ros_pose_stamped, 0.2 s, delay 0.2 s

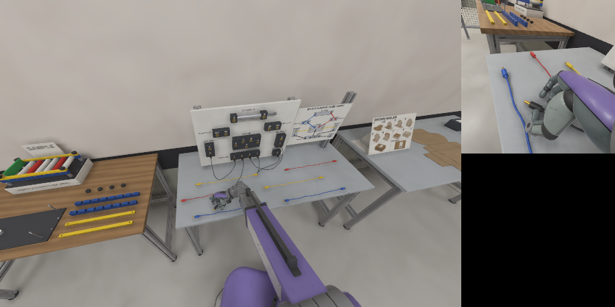R 460 375 12, -42 17 -89, 38 92 0, 11, tips 18 26 104, 17 69 105, 6 36 86, -8 32 78, -18 32 70. Base. Camera 36 190 920, 70 15 -70, 21 -98 0
pose: {position: {x: 0.4602, y: 0.3746, z: 0.0120}, orientation: {x: -0.190, y: -0.954, z: -0.044, w: 0.227}}
gripper: {position: 0.0113}
thumb: {thumb_x: 0.0175, thumb_y: 0.0264, thumb_z: 0.1039}
index: {index_x: 0.0174, index_y: 0.0695, index_z: 0.1052}
middle: {middle_x: 0.0059, middle_y: 0.0358, middle_z: 0.0864}
ring: {ring_x: -0.0085, ring_y: 0.0316, ring_z: 0.0783}
little: {little_x: -0.0184, little_y: 0.0322, little_z: 0.0701}
base: {forward: 0.0000, left: 0.0000, turn_left: 0.000}

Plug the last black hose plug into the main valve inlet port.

pose: {position: {x: 0.4578, y: 0.3766, z: -0.0040}, orientation: {x: -0.190, y: -0.954, z: -0.045, w: 0.227}}
gripper: {position: 0.0117}
thumb: {thumb_x: 0.0174, thumb_y: 0.0255, thumb_z: 0.1036}
index: {index_x: 0.0173, index_y: 0.0693, index_z: 0.1052}
middle: {middle_x: 0.0058, middle_y: 0.0358, middle_z: 0.0865}
ring: {ring_x: -0.0085, ring_y: 0.0315, ring_z: 0.0781}
little: {little_x: -0.0182, little_y: 0.0322, little_z: 0.0699}
